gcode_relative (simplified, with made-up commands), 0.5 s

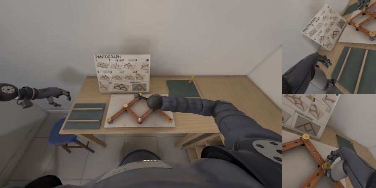R 442 -150 72, 0 0 -100, 85 -53 -1, 20, tips 14 29 124, 24 65 126, 6 63 125, -10 42 56, -22 41 51. L 502 413 151, 0 0 -100, -74 68 0, 41, tips 15 -19 124, 24 -75 125, 6 -75 125, -10 -40 65, -21 -39 59. Base. Head -9 53. Camera 124 -11 641, 60 -9 -80, -15 -99 0

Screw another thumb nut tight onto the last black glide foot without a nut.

T1 G91 G1 X0.4 Y1.3 Z-0.2 A0.1 B0.1 C-13.9 S30.6
T1 M100 (thumb) 0.1 -6.1 0.2
T1 M100 (index) 0.2 4.2 0.2
T1 M100 (middle) 0.0 7.2 0.7
T1 M100 (ring) 0.4 -1.7 5.5
T1 M100 (little) 0.3 -1.8 3.3
T2 G91 G1 X-0.8 Y0.2 Z-0.1 A0.0 B0.0 C0.0 S41.4
